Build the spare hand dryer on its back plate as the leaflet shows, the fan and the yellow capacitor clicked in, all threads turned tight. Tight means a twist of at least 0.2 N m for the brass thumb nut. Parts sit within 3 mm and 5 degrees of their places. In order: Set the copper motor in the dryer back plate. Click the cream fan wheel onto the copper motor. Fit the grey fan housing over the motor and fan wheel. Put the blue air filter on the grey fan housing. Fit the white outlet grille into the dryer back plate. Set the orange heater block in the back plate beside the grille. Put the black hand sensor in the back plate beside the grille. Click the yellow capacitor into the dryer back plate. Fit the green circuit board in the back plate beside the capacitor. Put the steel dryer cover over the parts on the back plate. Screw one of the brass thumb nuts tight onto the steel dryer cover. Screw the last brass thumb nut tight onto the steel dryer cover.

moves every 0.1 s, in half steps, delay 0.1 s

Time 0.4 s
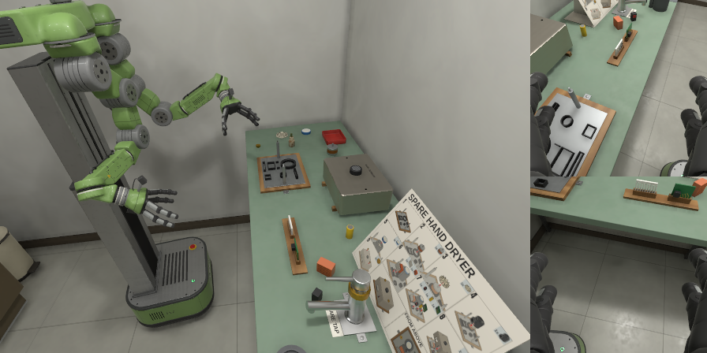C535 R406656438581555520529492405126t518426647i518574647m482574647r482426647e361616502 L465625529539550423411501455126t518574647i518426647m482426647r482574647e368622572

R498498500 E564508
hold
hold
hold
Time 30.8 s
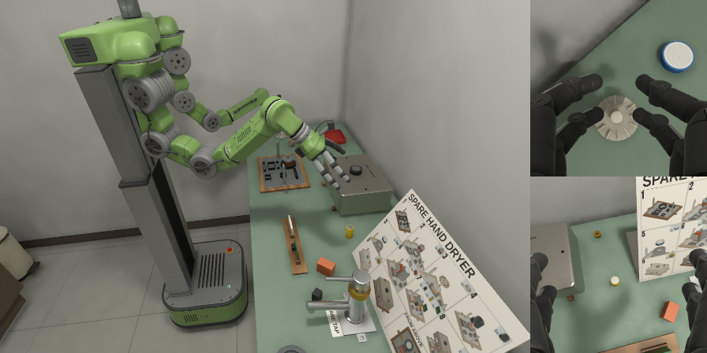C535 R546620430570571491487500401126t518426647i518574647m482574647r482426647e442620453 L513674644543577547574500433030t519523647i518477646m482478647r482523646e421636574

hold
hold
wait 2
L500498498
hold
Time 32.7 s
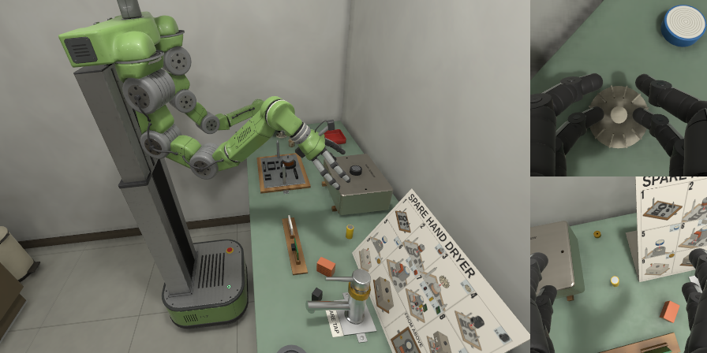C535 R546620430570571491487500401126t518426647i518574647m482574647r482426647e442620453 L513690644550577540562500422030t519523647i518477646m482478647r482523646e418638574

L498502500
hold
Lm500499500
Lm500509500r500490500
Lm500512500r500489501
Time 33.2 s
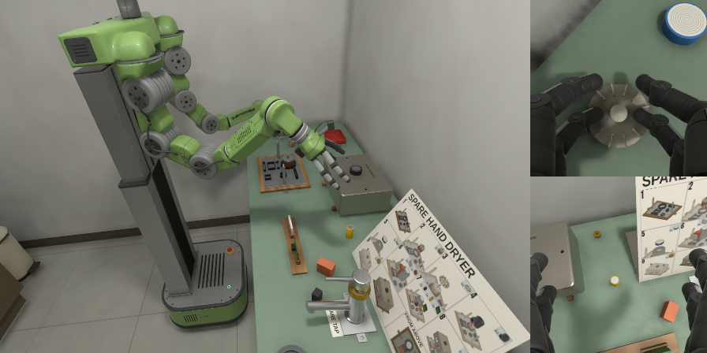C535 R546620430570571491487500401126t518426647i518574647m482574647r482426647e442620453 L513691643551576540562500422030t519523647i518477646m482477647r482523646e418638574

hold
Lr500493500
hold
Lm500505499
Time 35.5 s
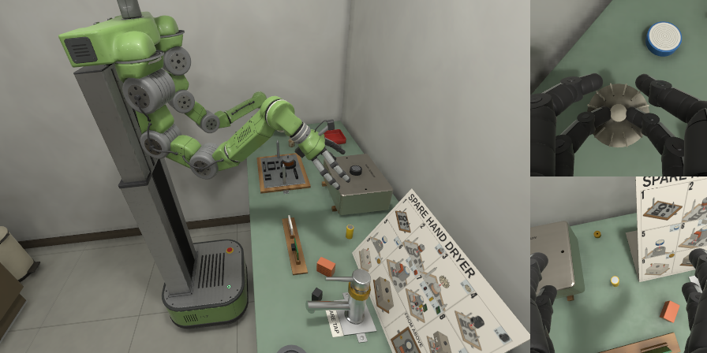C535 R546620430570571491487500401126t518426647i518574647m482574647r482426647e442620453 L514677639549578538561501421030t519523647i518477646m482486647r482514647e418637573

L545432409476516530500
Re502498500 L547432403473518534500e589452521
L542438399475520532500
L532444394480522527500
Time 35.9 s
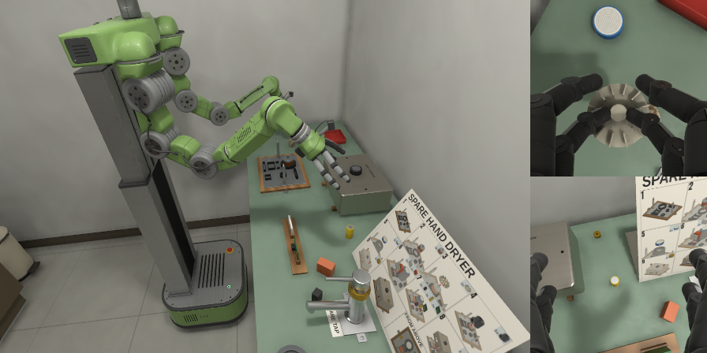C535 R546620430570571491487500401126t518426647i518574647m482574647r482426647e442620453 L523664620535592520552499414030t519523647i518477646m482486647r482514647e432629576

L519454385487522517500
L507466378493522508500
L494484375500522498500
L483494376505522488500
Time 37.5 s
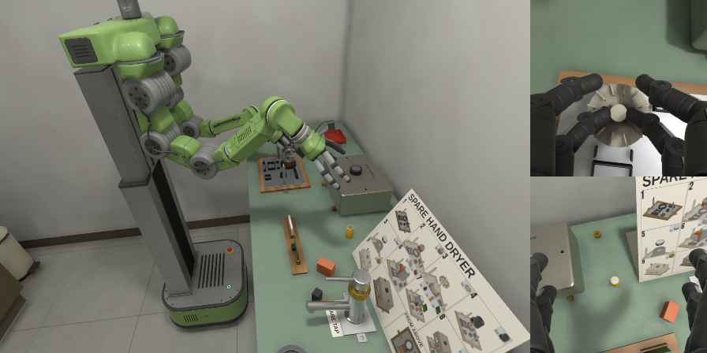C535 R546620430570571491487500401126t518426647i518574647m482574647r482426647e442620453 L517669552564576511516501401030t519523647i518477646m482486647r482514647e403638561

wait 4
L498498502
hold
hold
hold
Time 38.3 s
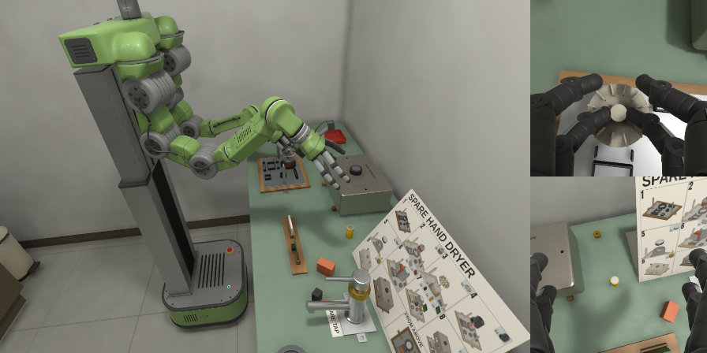C535 R546620430570571491487500401126t518426647i518574647m482574647r482426647e442620453 L517669553564576511516500401030t519523647i518477646m482486647r482514647e403638561

L498502502
L494506502
L494508500
L496510500
L498510502
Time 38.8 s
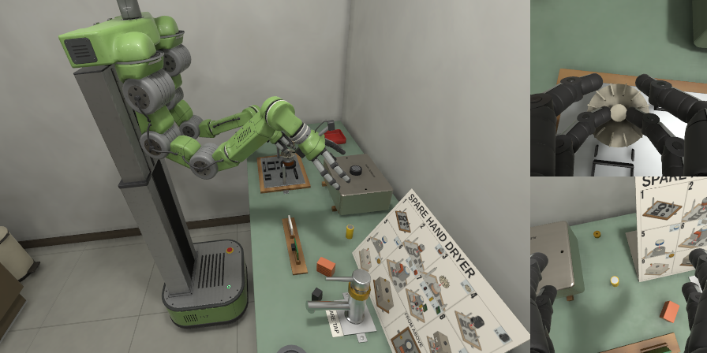C535 R546620430570571491487500401126t518426647i518574647m482574647r482426647e442620453 L516670553564576511516500401030t519523647i518477646m482486647r482514647e402638561

L498510502
L498510500
L498512500
L498510500
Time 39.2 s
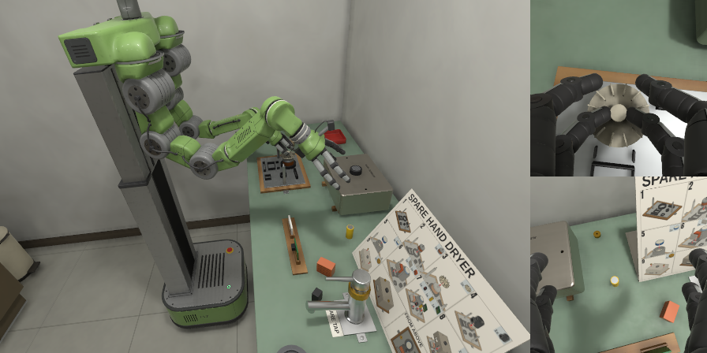C535 R546620430570571491487500401126t518426647i518574647m482574647r482426647e442620453 L516673553564576511516500401030t519523647i518477646m482486647r482514647e402638561

L498508500
L498508502
hold
hold
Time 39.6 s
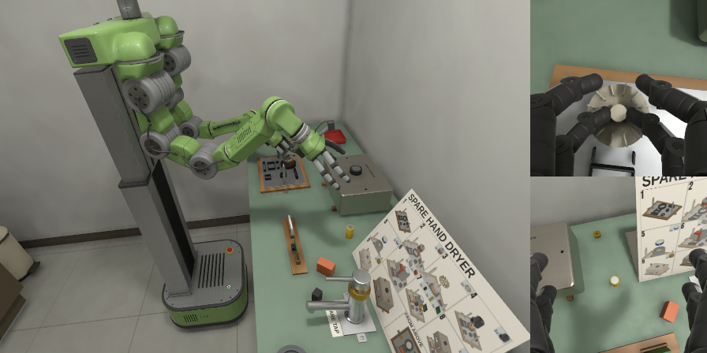C535 R546620430570571491487500401126t518426647i518574647m482574647r482426647e442620453 L516675553564576511516500401030t519523647i518477646m482486647r482514647e402638561

hold
hold
L496504500
L496510500
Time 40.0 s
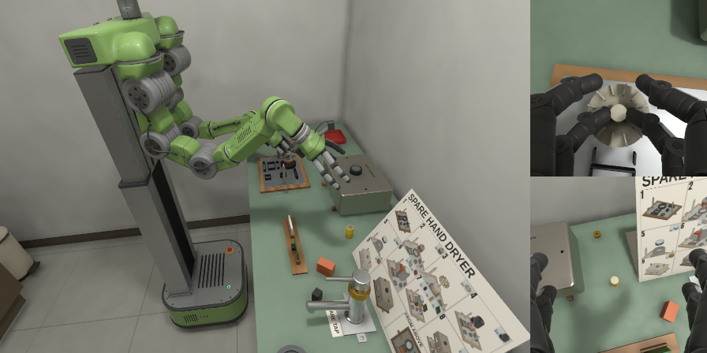C535 R546620430570571491487500401126t518426647i518574647m482574647r482426647e442620453 L516675553564576511516500401030t519523647i518477646m482486647r482514647e401638561

L494514502
L494518502500500500500m500503499r500497499
L494524502m500505498r500495499
L492530501m500507498r500492498
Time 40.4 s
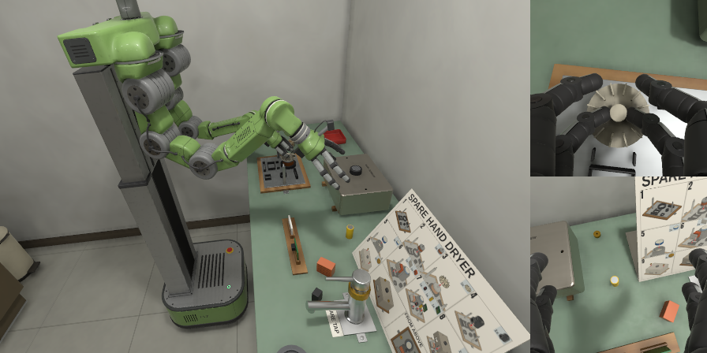C535 R546620430570571491487500401126t518426647i518574647m482574647r482426647e442620453 L516676553565575511516500401030t519523647i518477646m482486647r482514647e401638561

L492534501m500510497r500490498
L492538503m500513497r500488497
Lm500515496r500486496
hold
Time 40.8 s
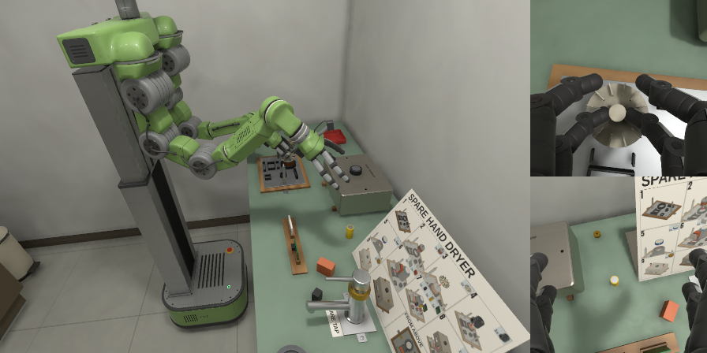C535 R546619430570571491487500401126t518426647i518574647m482574647r482426647e442620453 L516676552565575511516500401030t519523647i518477646m482485647r482513647e401639561

L492538503
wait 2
L492532503
L494526504
L494520504
L496514504
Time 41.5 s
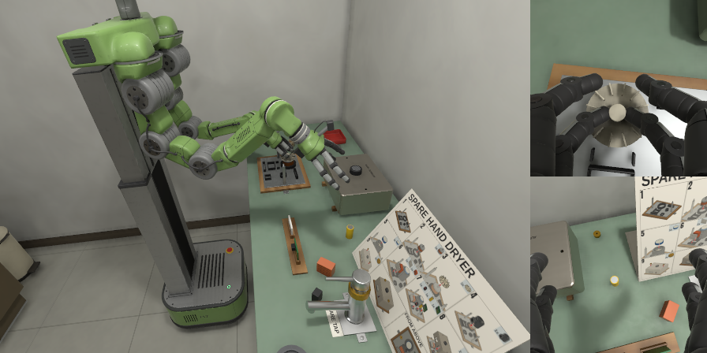C535 R546620430570571491487500401126t518426647i518574647m482574647r482426647e442620453 L516676552565576511516500401030t519523647i518477646m482485648r482513647e401639561

L496508504
L498504502
L498502502m500505498r500496498
Lm500507496r500494496
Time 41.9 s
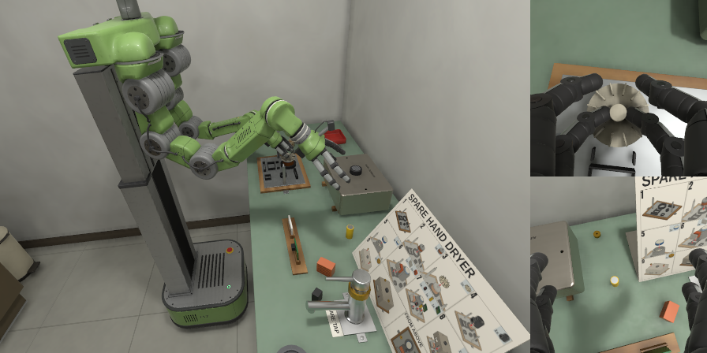C535 R546620430570571491487500401126t518426647i518574647m482574647r482426647e442620453 L516676553564576511516500401030t519523647i518477646m482485648r482515648e401638561

Lm500510495r500491495
Lm500513494r500488494
Lm500510496r500490496
Lm500503499r500497499
Lm500499500r500501500
Li500501500
Lt500498500i500502500
Li500503500
Lt500498500i500502500
L496496502r500500501
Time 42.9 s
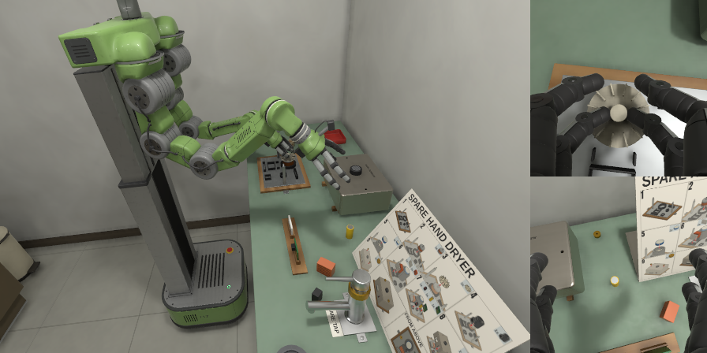C535 R546620430570571491487500401126t518426647i518574647m482574647r482426647e442620453 L516676553564576511516500401026t519521647i518479646m482485647r482515647e401638561

L496488502m500500501
L498476500
L498466500
L498464500m500499499r500500499
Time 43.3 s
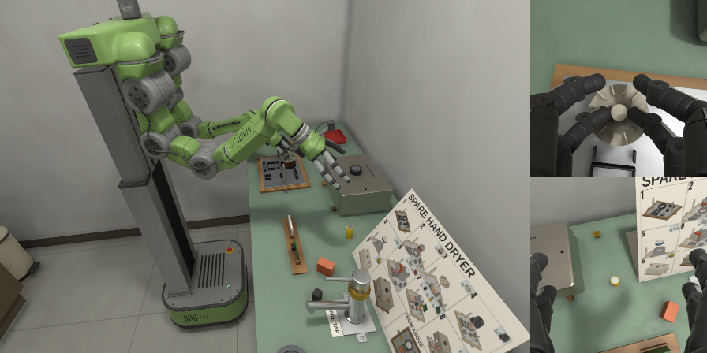C535 R546620430570571491487500401126t518426647i518574647m482574647r482426647e442620453 L516674553564576511516500401025t519520647i518480646m482485647r482516648e401638561

L500468502m500494499r500505499
L500480502
Lm500496500
hold
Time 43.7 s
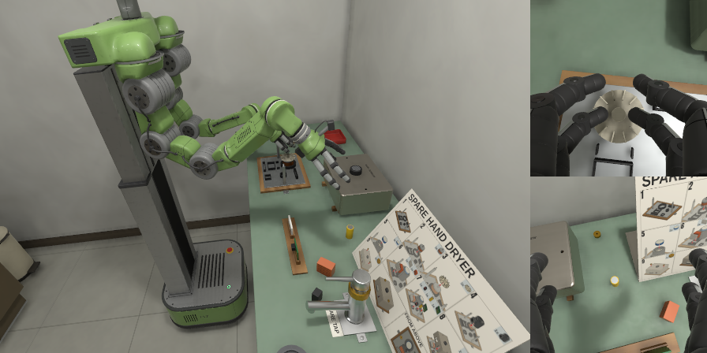C535 R546620430570571491487500401126t518426647i518574647m482574647r482426647e442620453 L516667553564576511516500401025t519521647i518480646m482481647r482519647e402637561

hold
hold
hold
L496500500
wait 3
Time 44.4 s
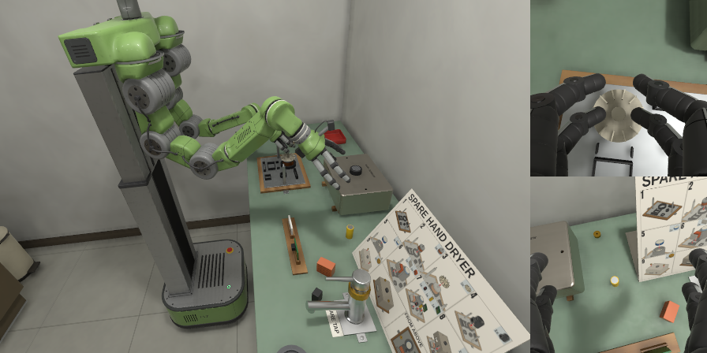C535 R546620430570571491487500401126t518426647i518574647m482574647r482426647e442620453 L516668553564576511516500401025t519521647i518480646m482480647r482521647e402637561

R489498483500502502500t500505500i500495500m500495500r500505500 L501480510
R479498462500506504500t500511500i500489500m500489500r500511500 L504460524500500502500
R470498442500508506500t500511500i500489500m500489500r500511500 L511448543497498508500
R465498429499512510500i500497500m500497500r500503500 L515446561495496516500
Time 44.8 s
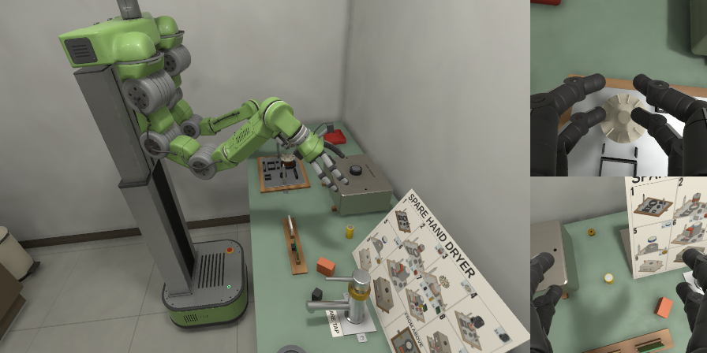C535 R544620425568572489484500401115t518434647i518565647m482565647r482435647e442619452 L517663556563577511516500401025t519521647i518480646m482480647r482521647e403637561

R460498417499518514500t500508502i500485503m500485503r500515503 L522438580492496529500
R455500404497524516500t500496500i500499500m500499500r500501500 L527430592491496539500
R452504398495526516500t500499499i500499499m500499499r500501499 L530424601491494543500
R450502394495528514500t500501499i500502499m500502499r500498499e506492468 L530422605493494536500
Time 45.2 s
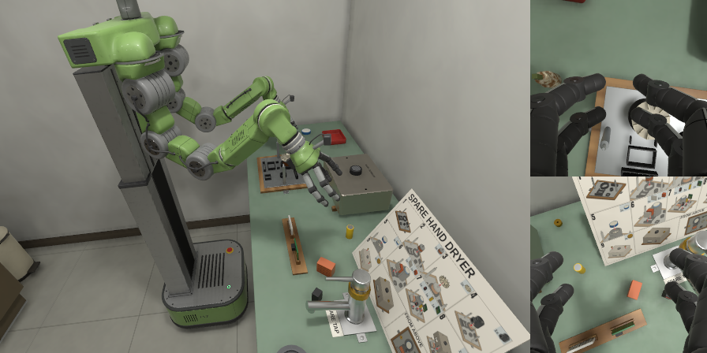C535 R534620403557579478469496405105t518437647i518558648m482558648r482441648e442616445 L522648575541591507520498402025t519520647i518480646m482480647r482521647e428625564

R448504392497530508500t500521501i500472500m500472500r500528500 L524422604502492506500
R446508392498530502500t500501500i500501499m500501499r500499499 L518426600510492475500
R442512393500530500500 L513430595515492457500
R444512393500532496500 L513430591516494451500
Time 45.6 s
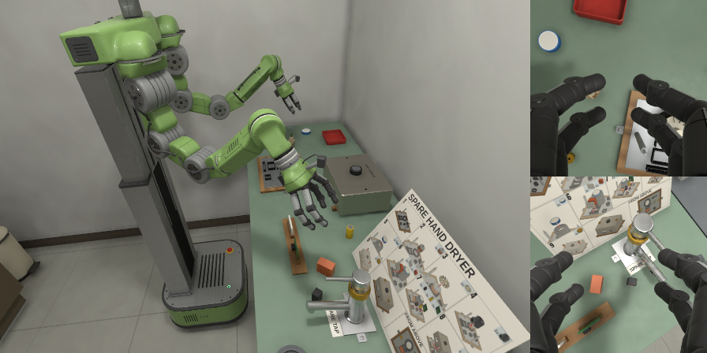C535 R525622382550580467452494412087t518446648i518549648m482549648r482451648e442615440 L527634594545589511524499403025t519520647i518480646m482480647r482521647e435618570

R448518394500532494500t500497499i500506499m500506499r500494499 L514442581513494459500
R452522394500530494500 L515452569508496469500
R454528394500530494500 L514462555506498480500
R452532396500530494500 L511472541503498490500
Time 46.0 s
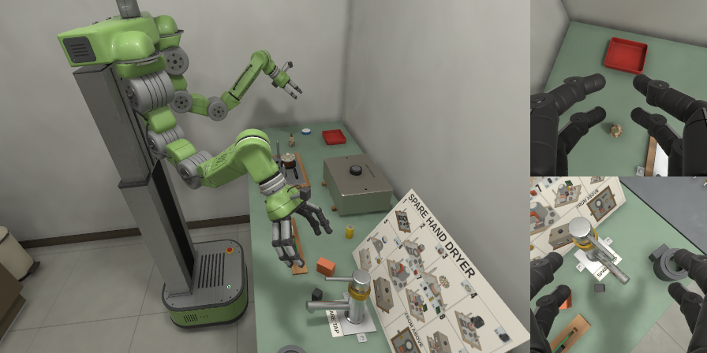C535 R513627356543579457432498427102t518441647i518559647m482559647r482441647e439615431 L531621612567572519528500404025t519520647i518480646m482480647r482521647e432622575

R450536398500528494500 L504482522
R449540400498526494500 L497492508
R453552404498526496500
R458566415498524496500
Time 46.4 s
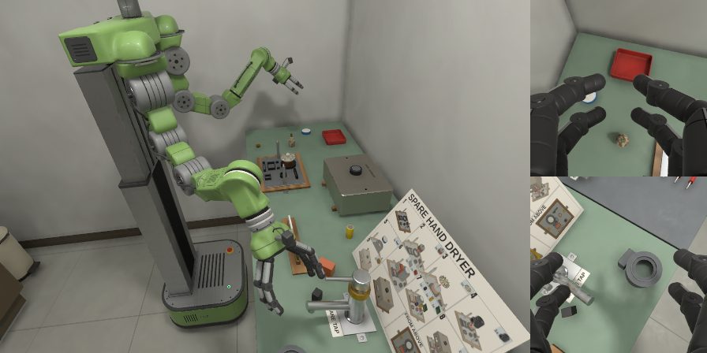C535 R504635337538578451420501440103t518441647i518559647m482559647r482441647e437615425 L532619615568571520528500404025t519520647i518480646m482480647r482521647e434621577

R469582435496522498500
R479592454496520500500
R490588475496516500500
R495578492496512500500
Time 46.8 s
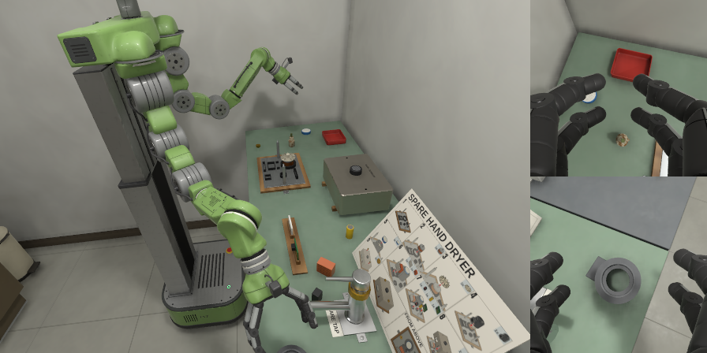C535 R498655323530578445411501454103t518441647i518559647m482559647r482441647e436618421 L532619614568571520528500404025t519520647i518480646m482480647r482521647e433621576

R498564500496506500500
R498548504
R498524504
hold
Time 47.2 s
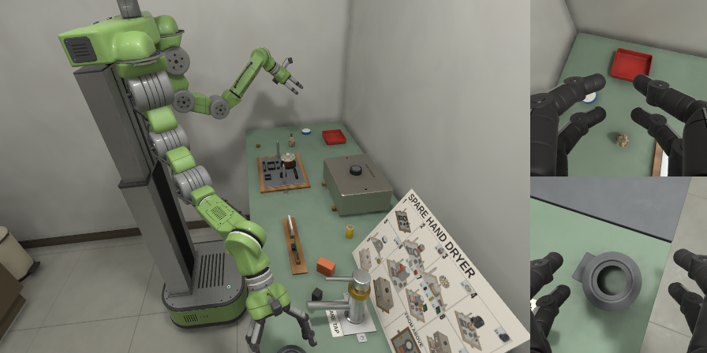C535 R497665323528577443410500456103t518441647i518559647m482559647r482441647e436621422 L532619614568571520528500404025t519520647i518480646m482480647r482521647e433621576

R500498502
hold
R500500502
R506514502
R512532501500498500500
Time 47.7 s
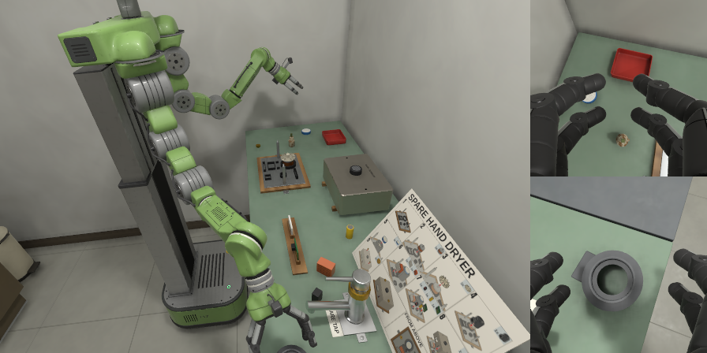C535 R498666323528577442410500456103t518441647i518559647m482559647r482441647e436621422 L532619614568571520528500404025t519520647i518480646m482480647r482521647e433621576

R512542501498496500500
R510544501498496500500
R504544502
R502536502
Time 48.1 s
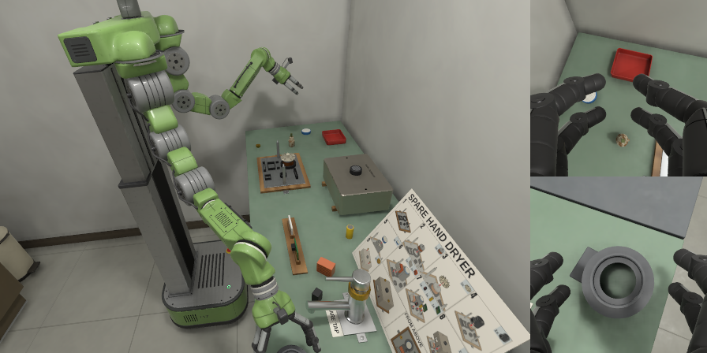C535 R500674323529577443411500455103t518441647i518559647m482559647r482441647e437622421 L532619614568571520528500404025t519520647i518480646m482480647r482521647e433621576

R498534504
R498528502
R498524502
R498520502
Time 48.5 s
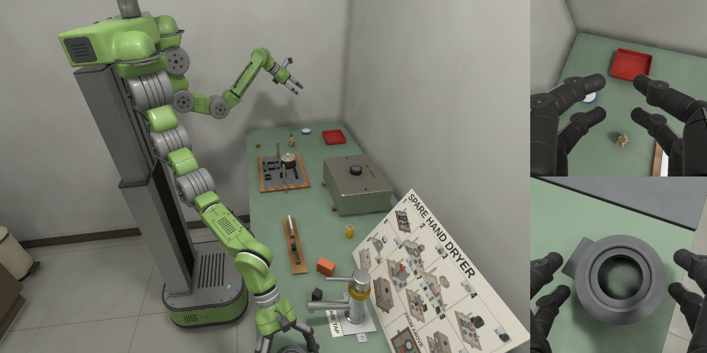C535 R501682323529577443411500454103t518441647i518559647m482559647r482441647e438622421 L532619614568571520528500404025t519520647i518480646m482480647r482521647e433621576

R496518502
R498512502
hold
R498500502500498500500
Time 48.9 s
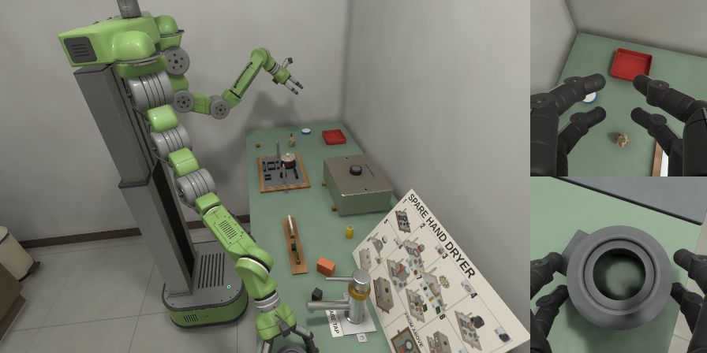C535 R501686323529577443411500454103t518441647i518559647m482559647r482441647e438623420 L532619614568571520528500404025t519520647i518480646m482480647r482521647e433621576

hold
hold
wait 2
R498496504
hold
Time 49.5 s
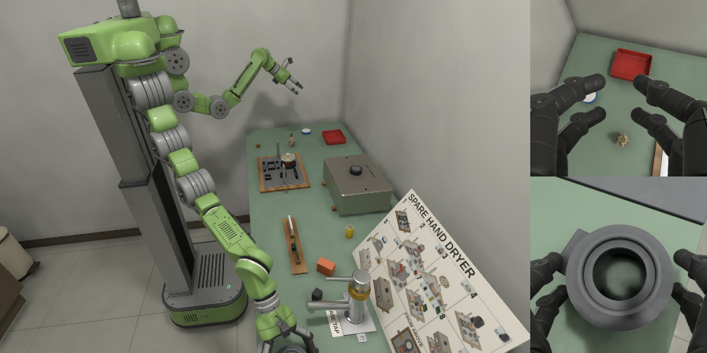C535 R501686323530577443411500454103t518441647i518559647m482559647r482441647e438623420 L532619614568571520528500404025t519520647i518480646m482480647r482521647e433621576

R498496504
hold
R498496502
hold
Rt500506500i500495500m500495500r500505500
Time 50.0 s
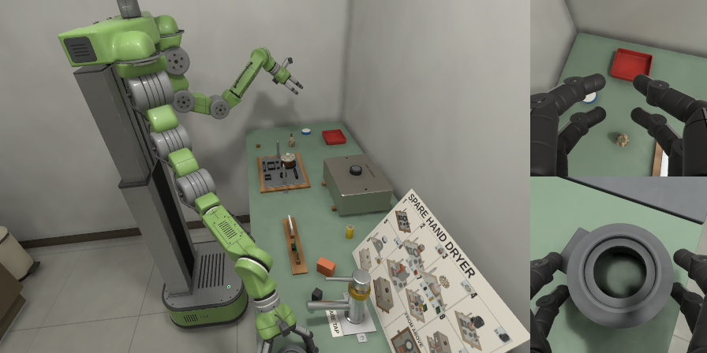C535 R500686323530577443411500454102t518441647i518559647m482559647r482441647e438623421 L532619614568571520528500404025t519520647i518480646m482480647r482521647e433621576

hold
Ri500495500m500495500r500505500
Rt500502500i500495500m500495500r500505500
Ri500495500m500495500r500505500
Rt500502500i500495500m500495500r500505500
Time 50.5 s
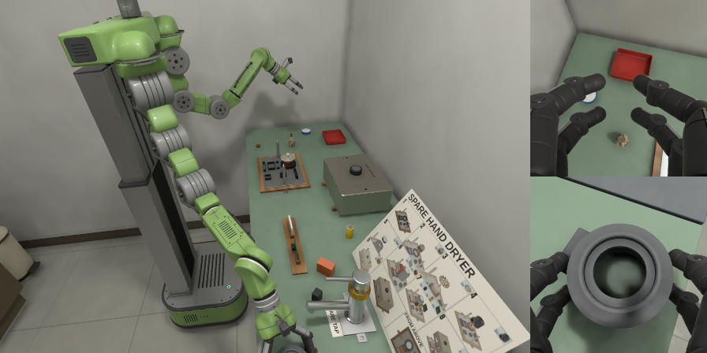C535 R500686323530577443411500454089t518447646i518552647m482552647r482448647e438623421 L532619614568571520528500404025t519520647i518480646m482480647r482521647e433621576

Rt500503500i500495500m500495500r500505500
Rt500504500i500495500m500495500r500505500
Rt500504500i500495500m500495500r500505500
Rt500504500i500499500m500499500r500501500
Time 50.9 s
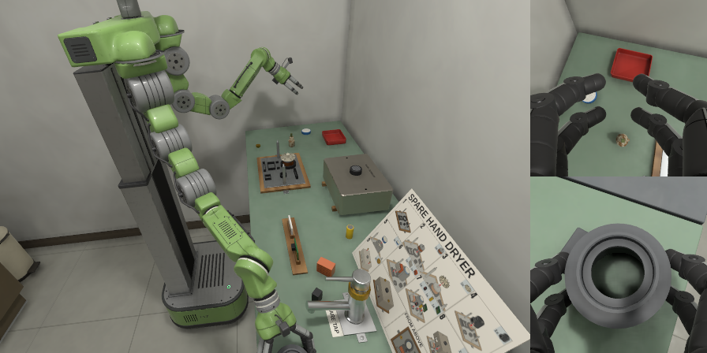C535 R500686323530577443411500454081t518450646i518547647m482548647r482452647e438623421 L532619614568571520528500404025t519520647i518480646m482480647r482521647e433621576

Rt500504500m500501500
Rt500503500i500493500m500493500r500507500
Rt500509500i500481499m500481499r500518499
Rt500517499i500471496m500471496r500527497
Rt500518499i500472496m500472496r500528496
Rr500529496
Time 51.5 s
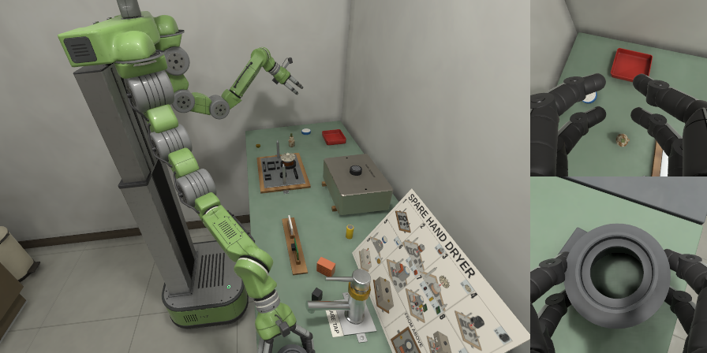C535 R500686323530577443411500454076t519452647i518545647m482545647r482453647e438623420 L532619614568571520528500404025t519520647i518480646m482480647r482521647e433621576

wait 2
R498476502
R498450502
R498424504502498502500
R495412510506492506500
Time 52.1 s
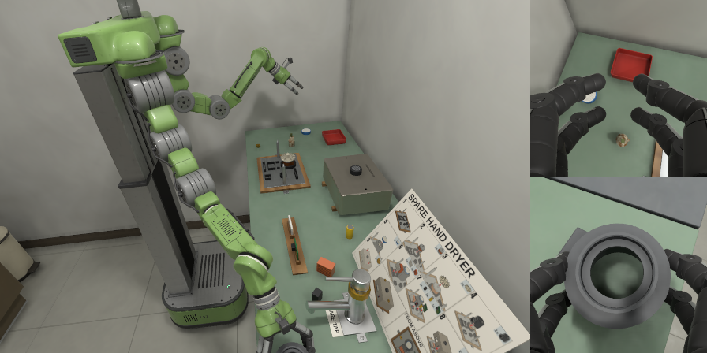C535 R500680323530577443411500454076t519453647i518545647m482545647r482453647e437622421 L532619614568571520528500404025t519520647i518480646m482480647r482521647e433621576

R496396522513484515500
R495390540520476522500
R493398568526470526500
R491420594530466528500
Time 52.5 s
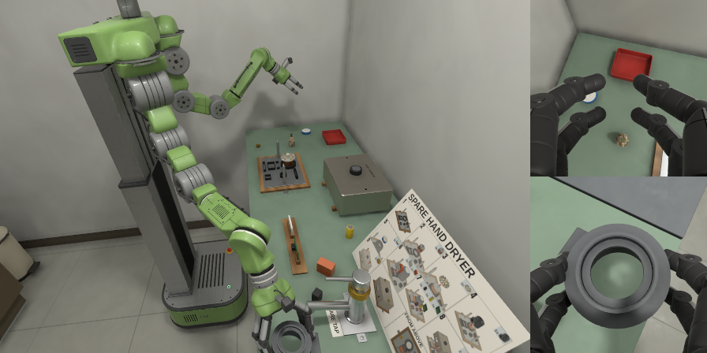C535 R500659329527585455419495442076t519453647i518545647m482545647r482453647e439615420 L532619614568571520528500404025t519520647i518480646m482480647r482521647e433621576

R489446612526462528500
R487468621518458523500
R490484628511454519500
R494492630505452516500e483520561
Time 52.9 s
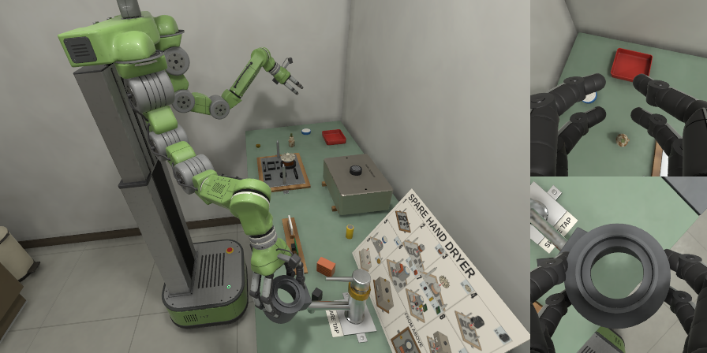C535 R498650350521594473436492424076t519453647i518545647m482545647r482453647e438612425 L532619614568571520528500404025t519520647i518480646m482480647r482521647e433621576

R502494631503452514500e485522559
R512492629503454510500
R522490626500454506500
R531490625496454502500
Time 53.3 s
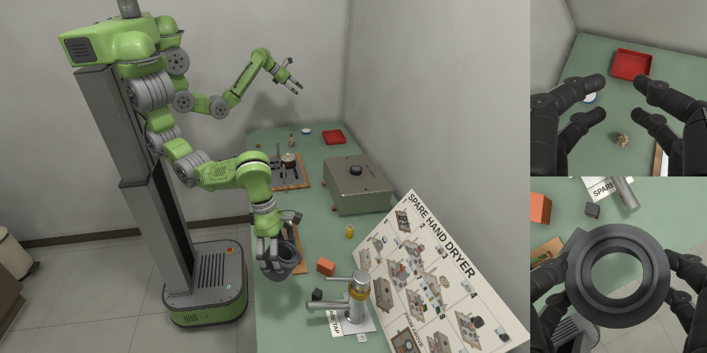C535 R499648380520596481470488406076t519453647i518545647m482545647r482453647e433617441 L532619614568571520528500404025t519520647i518480646m482480647r482521647e434621576

R541486621494458496500
R547482618495460492500
R552482608497466492500
R551484594498472494500e512504521 Le502498500
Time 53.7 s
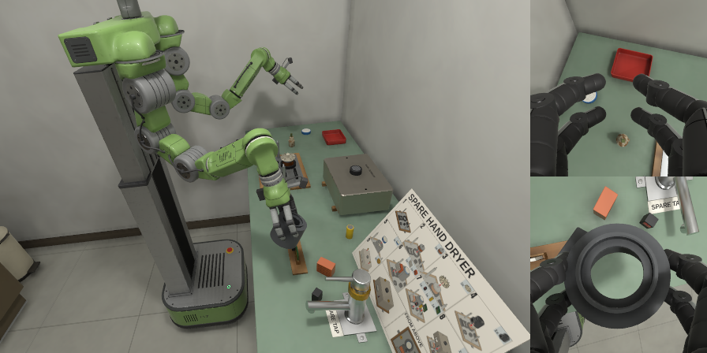C535 R507645402527595483495483401076t519453647i518545647m482545647r482453647e431619449 L532619615568571520528500404025t519520647i518480646m482480647r482521647e434621576

R548484580500478496500e519498513
R539488561502484498500e521492508
R521492534e514492503 L498498500
R505496512e506498500
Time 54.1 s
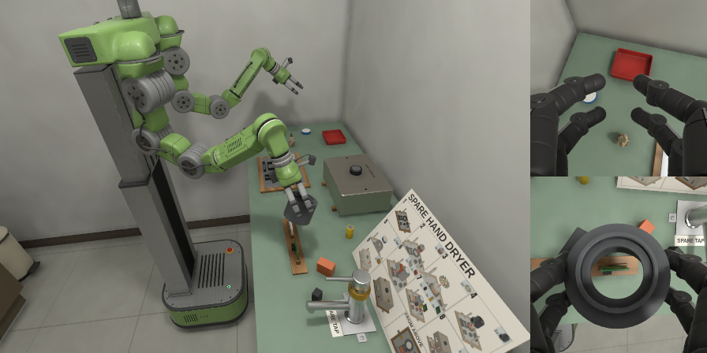C535 R517642419532594486511482402076t519453647i518545647m482545647r482453647e433618453 L532619615568571520528500404025t519520647i518480646m482480647r482521647e433620576

Re502500498
R496498500
hold
hold
